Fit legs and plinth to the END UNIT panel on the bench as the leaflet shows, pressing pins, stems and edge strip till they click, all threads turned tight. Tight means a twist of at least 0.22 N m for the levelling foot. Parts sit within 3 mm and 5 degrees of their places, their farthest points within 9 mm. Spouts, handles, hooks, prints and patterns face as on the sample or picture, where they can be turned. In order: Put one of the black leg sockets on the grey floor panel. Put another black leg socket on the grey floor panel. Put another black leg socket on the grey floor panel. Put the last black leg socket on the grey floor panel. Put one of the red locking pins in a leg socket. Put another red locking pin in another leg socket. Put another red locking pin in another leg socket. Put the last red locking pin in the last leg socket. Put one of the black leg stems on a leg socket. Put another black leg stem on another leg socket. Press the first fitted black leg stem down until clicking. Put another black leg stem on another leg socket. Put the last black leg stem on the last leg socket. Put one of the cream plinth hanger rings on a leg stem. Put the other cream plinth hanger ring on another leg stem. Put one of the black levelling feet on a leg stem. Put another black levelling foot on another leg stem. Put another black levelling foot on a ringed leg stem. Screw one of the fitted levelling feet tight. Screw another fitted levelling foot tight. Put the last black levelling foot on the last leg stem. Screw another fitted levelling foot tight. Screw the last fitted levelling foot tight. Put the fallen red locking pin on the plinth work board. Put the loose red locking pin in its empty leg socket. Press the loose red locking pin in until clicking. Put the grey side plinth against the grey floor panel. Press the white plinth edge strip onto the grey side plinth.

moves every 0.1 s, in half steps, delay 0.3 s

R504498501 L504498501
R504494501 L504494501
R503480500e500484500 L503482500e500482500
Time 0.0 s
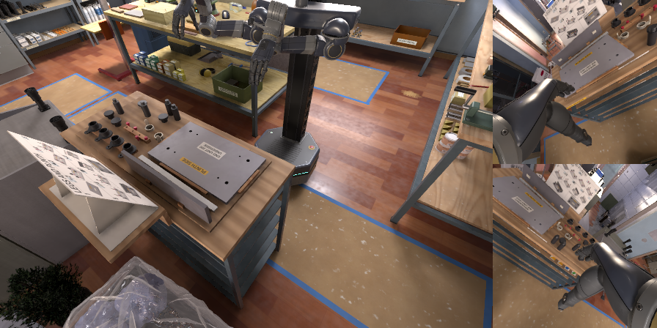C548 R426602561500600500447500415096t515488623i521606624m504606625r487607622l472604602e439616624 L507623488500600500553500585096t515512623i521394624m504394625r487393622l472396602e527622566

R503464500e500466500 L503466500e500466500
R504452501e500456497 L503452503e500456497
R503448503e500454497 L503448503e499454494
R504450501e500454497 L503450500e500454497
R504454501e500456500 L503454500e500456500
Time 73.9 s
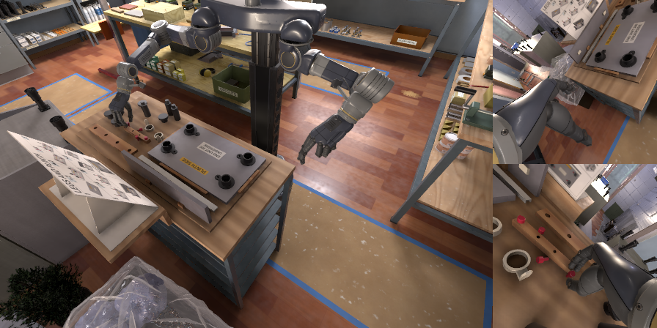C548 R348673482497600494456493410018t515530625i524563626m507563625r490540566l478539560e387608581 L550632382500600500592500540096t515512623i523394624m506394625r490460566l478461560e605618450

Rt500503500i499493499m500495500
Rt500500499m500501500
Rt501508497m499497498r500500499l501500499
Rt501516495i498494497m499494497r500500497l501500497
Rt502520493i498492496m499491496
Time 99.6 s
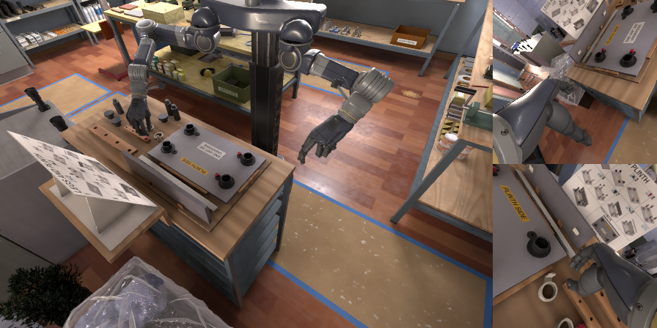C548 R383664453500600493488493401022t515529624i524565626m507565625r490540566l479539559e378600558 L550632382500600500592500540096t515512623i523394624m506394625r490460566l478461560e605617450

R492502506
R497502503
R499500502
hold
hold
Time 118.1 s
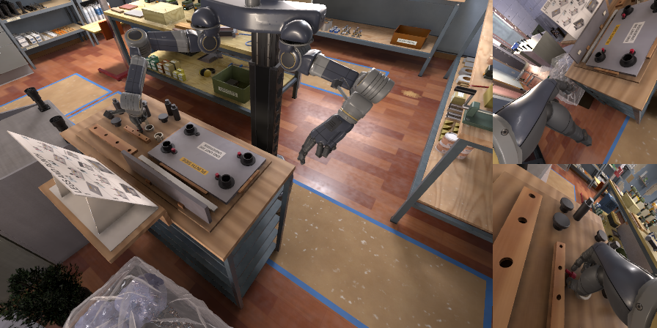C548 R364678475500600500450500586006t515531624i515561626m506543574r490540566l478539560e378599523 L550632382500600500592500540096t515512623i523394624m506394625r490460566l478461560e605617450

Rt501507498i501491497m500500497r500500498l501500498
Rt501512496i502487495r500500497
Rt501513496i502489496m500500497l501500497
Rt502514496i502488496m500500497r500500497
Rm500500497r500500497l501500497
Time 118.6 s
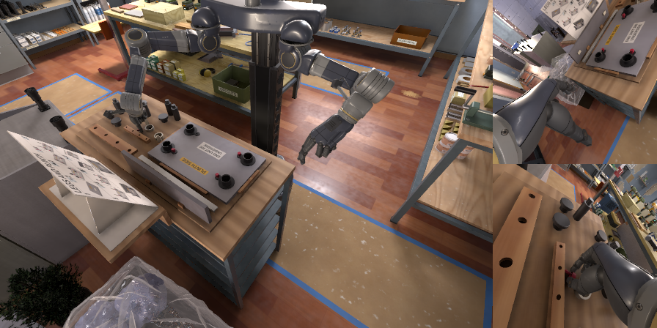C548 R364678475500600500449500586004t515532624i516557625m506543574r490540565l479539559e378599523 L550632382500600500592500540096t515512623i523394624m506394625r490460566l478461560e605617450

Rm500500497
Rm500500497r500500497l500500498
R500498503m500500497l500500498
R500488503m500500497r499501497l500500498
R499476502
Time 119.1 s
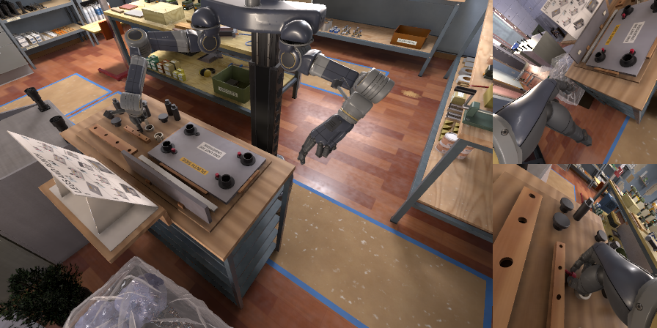C548 R364678475500600500449500586002t515533624i516557626m506544569r491540561l479539555e378599523 L550632382500600500592500540096t515512623i523394624m506394625r490460566l478461560e605617450

R500468500t502512496i502487495m500500497l500501499
R502462501e502478501
R500460503m500501498r500501499l500501499e503470503
R500462503e505466497
R502478501e504478498
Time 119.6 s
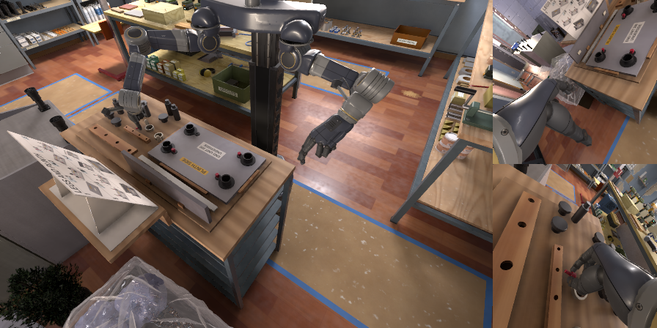C548 R364673474500600500449500586002t515533624i516557626m506544565r490541557l479540552e378597523 L550632382500600500592500540096t515512623i523394624m506394625r490460566l478461560e605617450

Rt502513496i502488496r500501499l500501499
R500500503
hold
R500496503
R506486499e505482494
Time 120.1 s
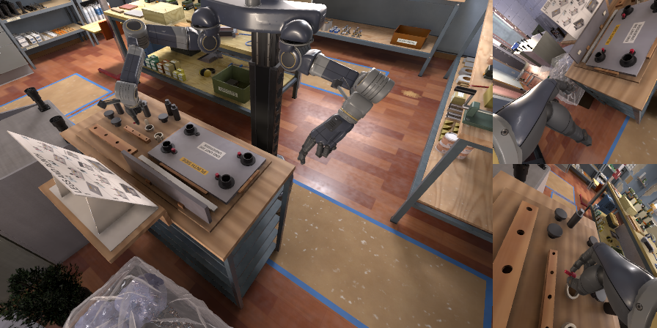C548 R364666474500600500449500586003t515533624i516557625m507545563r490542556l478541551e379590524 L550632382500600500592500540096t515512623i523394624m506394625r490460566l478461560e605617450

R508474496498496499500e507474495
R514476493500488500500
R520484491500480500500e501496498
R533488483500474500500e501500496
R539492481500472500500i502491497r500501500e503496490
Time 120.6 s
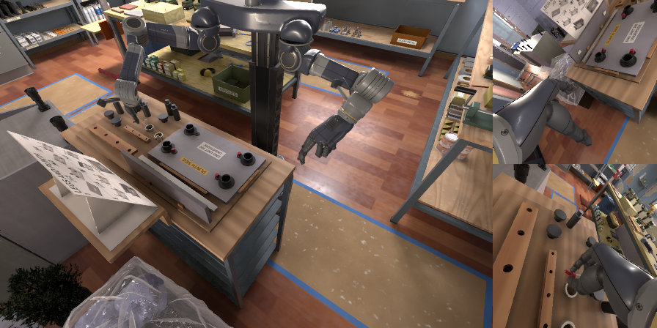C548 R365663474500600500448500586003t515533624i516557626m507545563r490542556l478542551e379587523 L550632382500600500592500540096t515512623i523394624m506394625r490460566l478461560e605617450

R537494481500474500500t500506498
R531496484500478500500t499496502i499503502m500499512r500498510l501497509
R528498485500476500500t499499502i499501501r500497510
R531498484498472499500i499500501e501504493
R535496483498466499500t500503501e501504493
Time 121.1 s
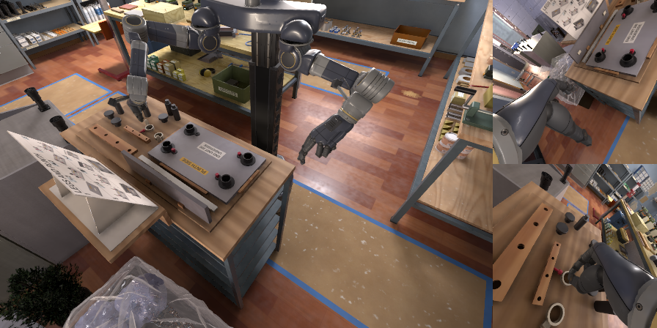C548 R374660469500600500430500572000t516539622i518550624m506545563r490543556l478542551e380585522 L550632382500600500592500540096t515512623i523394624m506394625r490460566l478461560e605617450

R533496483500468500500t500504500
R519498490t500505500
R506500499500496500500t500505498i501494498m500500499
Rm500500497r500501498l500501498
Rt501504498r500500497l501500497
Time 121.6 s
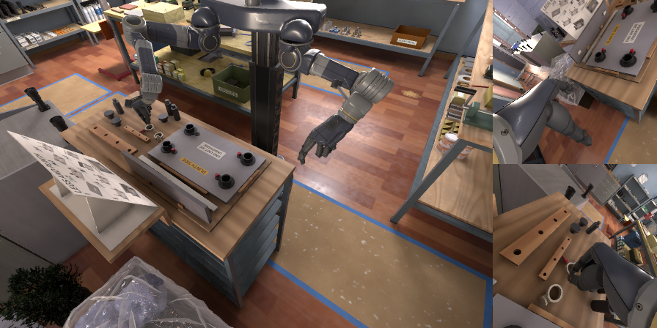C548 R382660464500600500413500550000t515539625i516552626m506544575r490540566l479539560e381585520 L550632382500600500592500540096t515512623i523394624m506394625r490460566l478461560e605617450

R496502505500502500500t501503499i501497499r500500498l501500498
R492506509500506500500t500497500i499505501m500500501r500499500l501500500
R480512517500514500500t500489500i498513500m500500502r500500502l500500502
R466522529500522500500t500487500i498516500m500500502
R456528537500528500500i499512499r500500502
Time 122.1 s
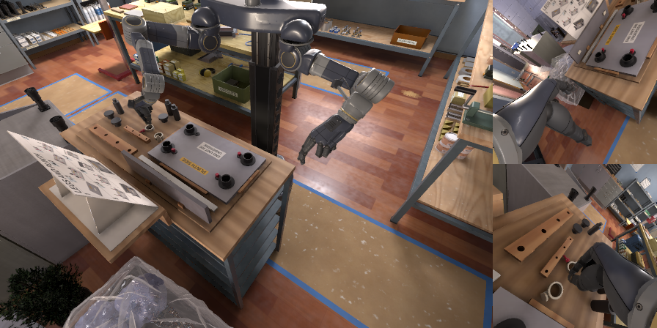C548 R383660464500600500413500549000t515540624i517551625m507544572r490540563l479539557e381585519 L550632382500600500592500540096t515512623i523394624m506394625r490460566l478461560e605617450

R452532538497532500500l500500501e492518519
R459530533497528500500i500502500
R475524524500518500500
R486518514500510500500
R494516508
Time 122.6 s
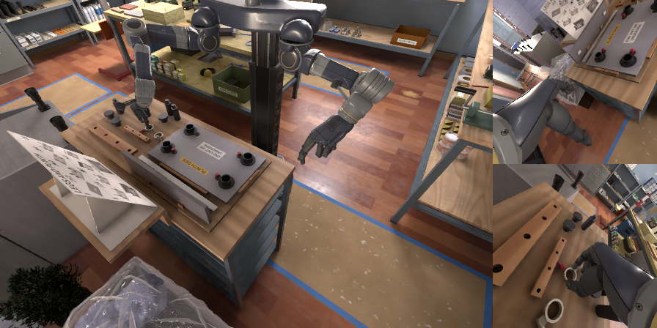C548 R373666471500600500425500567014t515527624i515567625m507544574r490540566l479539559e379589524 L550632382500600500592500540096t515512623i523394624m506394625r490460566l478461560e605617450

R497512503
R500506503
R502502501
hold
hold
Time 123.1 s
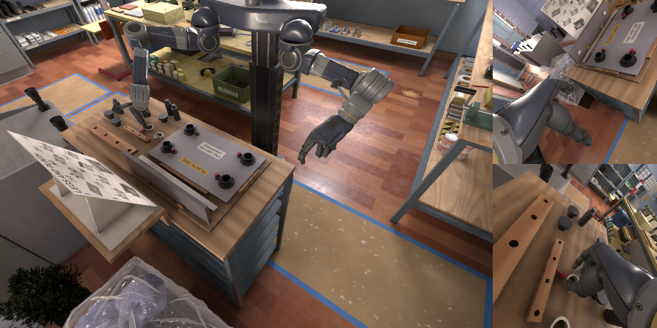C548 R369672474500600500432500573015t515526624i515568625m507544574r490540566l479539560e378593526 L550632382500600500592500540096t515512623i523394624m506394625r490460566l478461560e605617450

hold
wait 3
R496506499500502500500
R491514495502506501500
R494518495
R497518497500502500500
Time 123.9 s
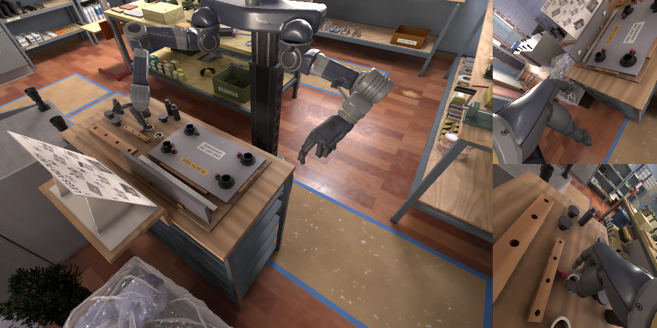C548 R369672474500600500432500573015t515526624i515567625m507544574r490540566l479539560e378593526 L550632382500600500592500540096t515512623i523394624m506394625r490460566l478461560e605617450

R497516500
R499514502
R500508503
hold
hold
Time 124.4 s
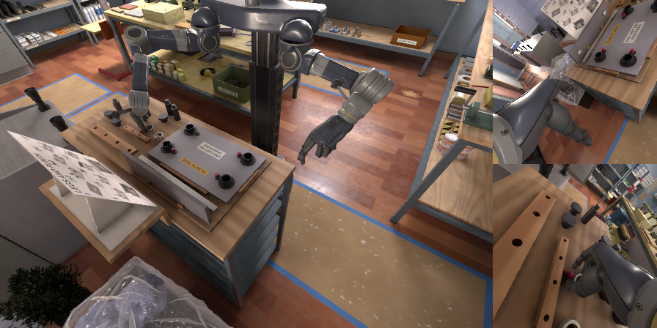C548 R368677473500600500434500575015t515526624i515567625m507544574r490540566l479539560e378597523 L550632382500600500592500540096t515512623i523394624m506394625r490460566l478461560e605617450

Rt500504500i500496500
Rt500505500i500495500
Rt500505500i500495500
Rt500504500i500495500
Rt500503500i501495500
Rt500504500i501494500
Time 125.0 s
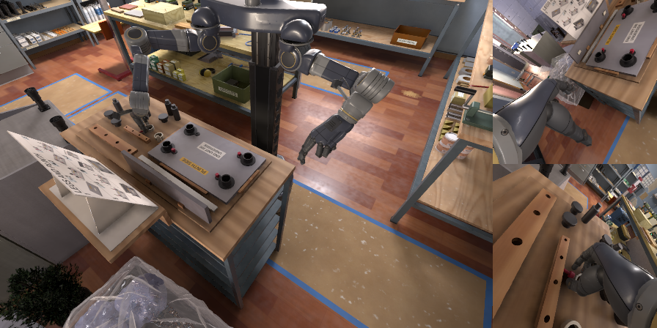C548 R368678473500600500434500575009t515530624i515564626m507544574r490540566l479539560e378597523 L550632382500600500592500540096t515512623i523394624m506394625r490460566l478461560e605617450

Rt500504500i501494500
Rt500501500i500497499
Rt500505498i501492497m500500499r500500499l500500499
Rt501510496i502488495m500500497r500500497l500500497
Rt501513495i502487495l501500497
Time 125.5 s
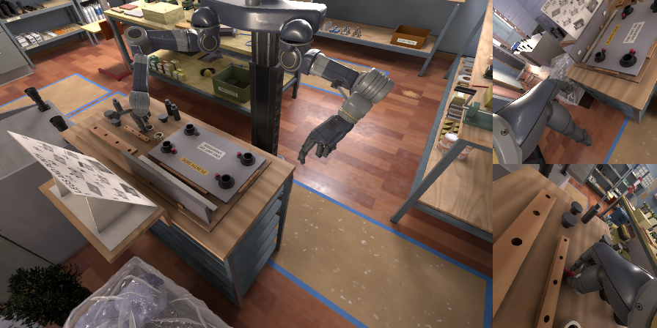C548 R368677473500600500434500575003t515534625i516560627m507544574r490540566l479539560e378597523 L550632382500600500592500540096t515512623i523394624m506394625r490460566l478461560e605617450

Ri502488496m500500497r500500497
Rt501513496m500500497r500500497l501501497
Rm500500497r500500497
Rm500500497r500500497l500500498
Rm500500497r500500497l500500498
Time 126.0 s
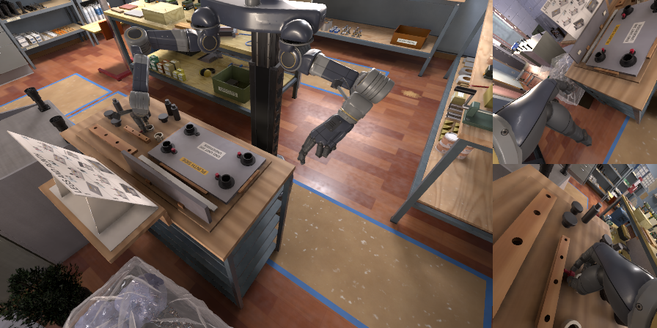C548 R368678473500600500434500575002t515534624i516558625m507544570r490540563l479539557e378597523 L550632382500600500592500540096t515512623i523394624m506394625r490460566l478461560e605617450

R500496503
R500490503m500500497r500501498l500501498
R500482503
R502478501
R502486501m500501498r499501499l500501499e501490498
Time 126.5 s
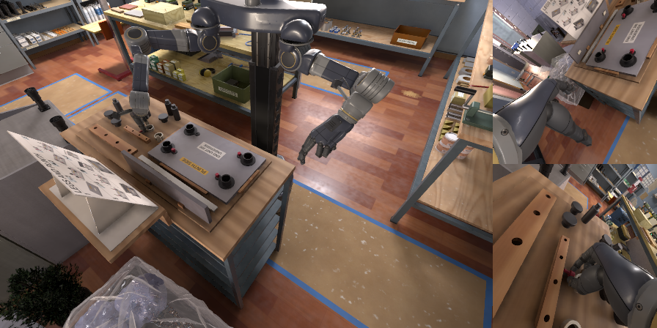C548 R368677473500600500434500575002t515534624i516558625m507544566r491540558l479540553e378597523 L550632382500600500592500540096t515512623i523394624m506394625r490460566l478461560e605617450

Re502492494
R499498502
Rt502513497r500501499
R500496503
R500484503
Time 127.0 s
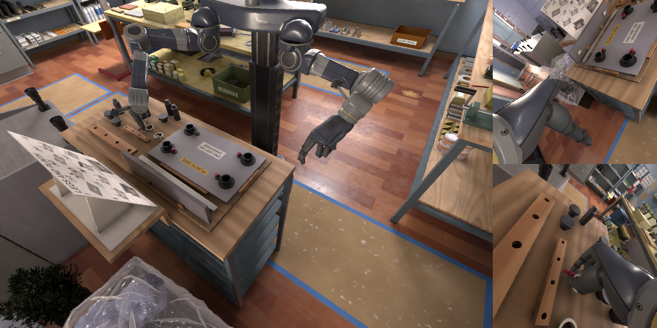C548 R368674473500600500434500575003t515534624i516558625m507545563r490541557l478541551e378595523 L550632382500600500592500540096t515512623i523394624m506394625r490460566l478461560e605617450

R500468503
R500460503
R502460501
R506466499500498500500
R511472496500494500500
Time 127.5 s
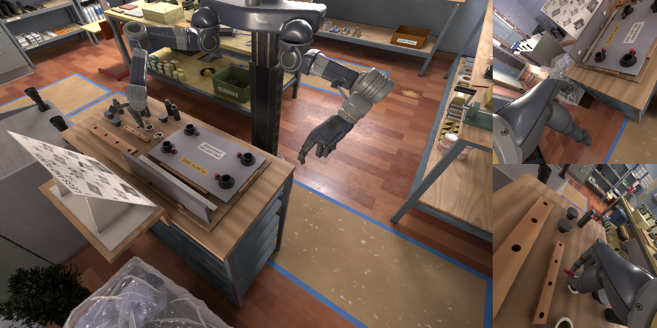C548 R368669473500600500434500575003t515534624i516558626m507545563r490542556l478541551e378593524 L550632382500600500592500540096t515512623i523394624m506394625r490460566l478461560e605617450

R518478491500486500500e505482494
R527484486500476500500e506482490
R538488480500470500500e506486487
R545490475498466499500
R547490474500464500500e503504484
